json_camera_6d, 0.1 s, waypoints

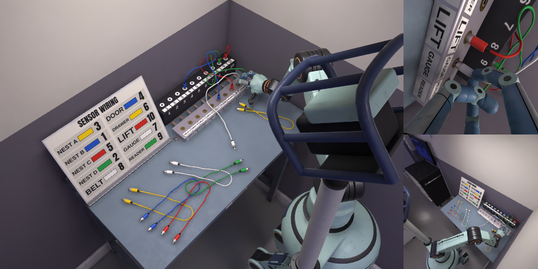R 181 -253 1652, -67 -28 69, -24 -79 -56, 16, tips 0 28 102, 7 7 143, -7 8 143. Base. Camera 1240, 0 -60 -80
{"arm": {"position": [0.181, -0.253, 1.652], "rotation": [-0.701, 0.541, -0.465, -0.243, -0.794, -0.556], "gripper": 0.016, "thumb": [0.000, 0.028, 0.102], "index": [0.007, 0.007, 0.143], "middle": [-0.007, 0.008, 0.143]}, "base": [0.000, 0.000, 0.000]}

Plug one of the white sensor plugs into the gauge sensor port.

{"arm": {"position": [0.182, -0.244, 1.663], "rotation": [-0.702, 0.539, -0.465, -0.248, -0.798, -0.549], "gripper": 0.002, "thumb": [0.000, 0.028, 0.100], "index": [-0.008, -0.002, 0.133], "middle": [0.007, -0.001, 0.133]}, "base": [0.000, 0.000, 0.000]}
